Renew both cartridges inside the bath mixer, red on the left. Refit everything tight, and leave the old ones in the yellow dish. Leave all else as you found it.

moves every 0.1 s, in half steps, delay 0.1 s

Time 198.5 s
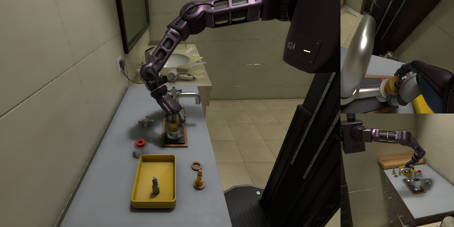C533 R500601393500600501579501439046t513510604i520569605m506569605r492533555l482533550e521517437

R503496498498616501500
R502496496498588501500
R502496496498546501500
hold
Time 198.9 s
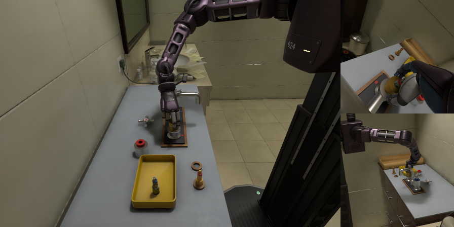C533 R500601393500600501514501401046t513510604i520569605m506569605r492533555l482533550e526513452

hold
Rt500501500i500499500m499499500
R503498498500496500500t500505500i500495500m499495500
hold
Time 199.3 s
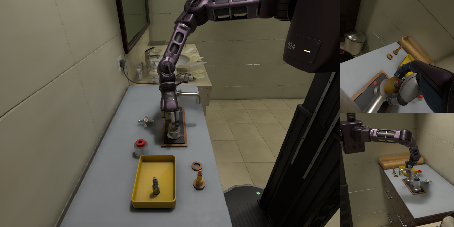C533 R500601393500600500512500401045t513510604i520568605m505569605r492533555l482533550e526512453

R503500498501494502500t500505500i500495500m500495500
R503500498501492502500t500504500i500495500m500495500
R502500499500484500500t500499500i500495500m500495500
R502500499500472500500t500501500i500499500m500499500
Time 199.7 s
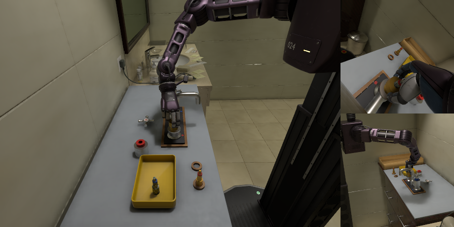C533 R500601393500600501517501401036t513514604i520563605m505563605r492533555l482533550e526513453

R502500499500440500500t500509499i499496499m500497499r500500499l501500499
R503500501500408500500t501518497i499493499m500494498r500500497l501500498
R502498499500388500500t501521495i499489497m500490496
R503498498500382500500t501519495l501500498
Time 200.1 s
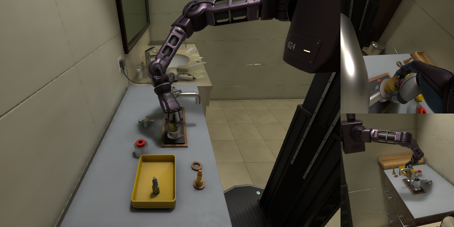C533 R500601393500600500559500419033t513517604i520562605m505563605r492534554l482533548e524517448

R503498498502384499500t501520495i499487497m500488496r500500498l501500498
R503498498502384499500r500500498e482502398
R503498498503384501500r500500498l500500498e483478388
R503498498501382502500i498489498m501489497r500500498l500500498e487458384
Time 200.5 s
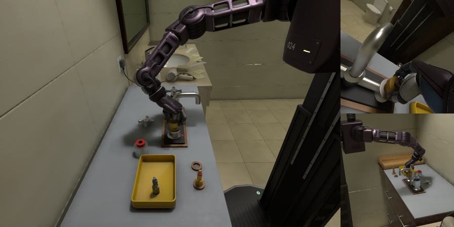C533 R500601393500600500597500474032t513516604i521561605m504561605r492533552l483533546e520520430

R503498498500384500500
R502498499502384499500t500522494m501490497r500500498l500501498
R502498499503382501500
R502498499501382502500
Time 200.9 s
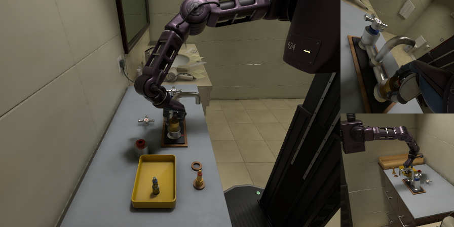C533 R500601393500600500581500559032t514516604i520561605m505561605r492533549l482533544e518514412

R502498499500384500500r500501499l500501499
R502498499500386500500e499468494
R502498499500384500500e497478511
R503498501500384500500e496482528
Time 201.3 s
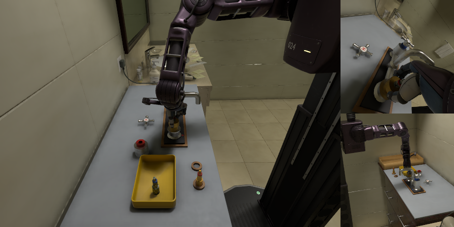C533 R500601393500600500515500599032t514516604i520561605m505561605r492534548l482534543e519507407

R502498499500384500500t500521495r499501499l500501500e496488535
R503498498500384500500e496494554
R503498498500384500500e497508579
R503498498498384501500e501504584
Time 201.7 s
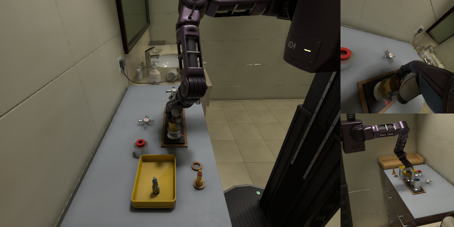C533 R500600393501600501440500580032t514516605i520561605m505562605r491535547l482535543e518504414

R503498498498386501500e506504593
R503498498498384501500
R503500498500384500500
R503498498500384500500
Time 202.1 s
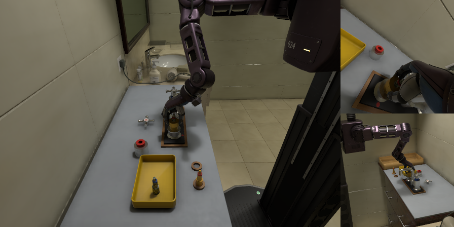C533 R500600393500600500401500515032t513517605i520561605m505562605r491535547l482535543e519505430

R503498498500384500500
R503498501500384500500e566572656
R501498506498382501500e552536607
R501498502497392499500e512488523
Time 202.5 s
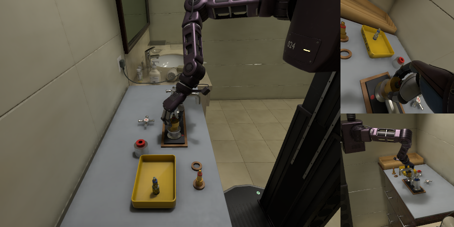C533 R501600393500600501420501440032t513517605i520561605m506563605r491535547l482535543e526510454

R500498500497428499500
hold
Rt501517496i499491498m499489497r500501499
R500498500500500500500t500514497i499493499m499491498
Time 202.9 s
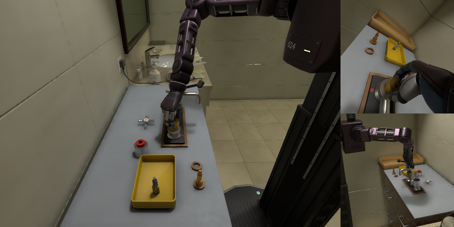C533 R501600393500600500452500412032t513517605i520561605m505562605r491535547l482535543e528508456

Rt500515496i499492498m499490497
Rt500517496i499491498m500489497
R500498500500502500500t500509498i499495499m500494498
R500498500500504500500t500500501i500500501m501500500
R500498500500512500500t500498500i500502500m500502500
R501498497500524500500t500496500i500504500m500504500e519532531
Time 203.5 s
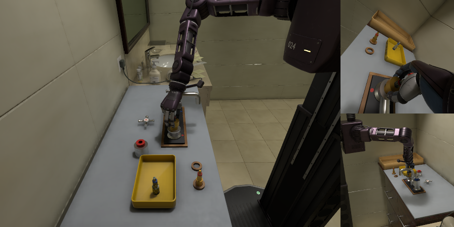C533 R501600393500600500451500413034t514516605i521562606m505563606r491536547l482535543e528508456

R502500496500546500500t500493499i500508499m499507499r500500501l500500501e536570546
R503502498500576500500t499494499i499506499m500505499r500499503l500498504
R501498502501600502500t499497500m500502500r500497504l500499503
R501498502501614502500t499500500r500499505l501498504
